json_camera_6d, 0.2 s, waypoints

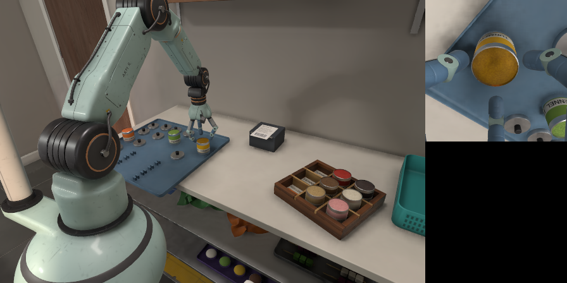R -44 -23 1104, 6 87 50, -94 -12 32, 59, tips 0 -38 146, 33 19 146, -32 19 146. Base. Camera 605, -6 -87 -49
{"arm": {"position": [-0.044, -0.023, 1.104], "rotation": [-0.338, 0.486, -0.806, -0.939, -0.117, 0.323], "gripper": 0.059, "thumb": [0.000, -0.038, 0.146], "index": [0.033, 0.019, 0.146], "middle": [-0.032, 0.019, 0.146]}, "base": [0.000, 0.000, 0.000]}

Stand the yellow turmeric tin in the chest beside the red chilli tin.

{"arm": {"position": [-0.042, -0.004, 1.115], "rotation": [-0.338, 0.486, -0.806, -0.939, -0.117, 0.324], "gripper": 0.055, "thumb": [0.000, -0.035, 0.146], "index": [0.030, 0.017, 0.146], "middle": [-0.029, 0.017, 0.147]}, "base": [0.000, 0.000, 0.000]}
